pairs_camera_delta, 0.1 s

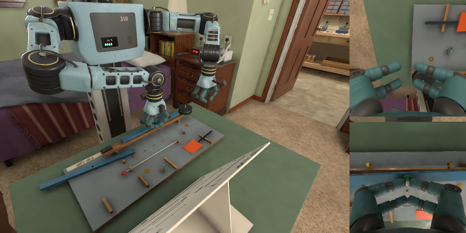R -78 44 733, -2 83 55, 73 -37 58, 5, tips 19 -11 109, 19 10 109, -19 7 108, -19 -8 108. L 138 -68 814, -3 84 54, -73 35 -59, 21, tips 19 18 109, 19 -18 109, -19 -19 109, -19 18 109. Base. Camera 1274, 3 -84 -54

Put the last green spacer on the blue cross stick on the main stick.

R: position x=+0 y=-8 z=-5 grip=+17 thumb thumb_x=+0 thumb_y=-11 thumb_z=+0 index index_x=+0 index_y=+11 index_z=+0 middle middle_x=+0 middle_y=+13 middle_z=+0 ring ring_x=+0 ring_y=-12 ring_z=+0 | L: position x=+18 y=+8 z=+27 rotation rx=+0.0 ry=+0.0 rz=+0.0 thumb thumb_x=+0 thumb_y=+0 thumb_z=+1 index index_x=+0 index_y=+0 index_z=+0 middle middle_x=+0 middle_y=+0 middle_z=+0 ring ring_x=+0 ring_y=+0 ring_z=+0 | base forward=+0 left=+0 turn_left=+0.0
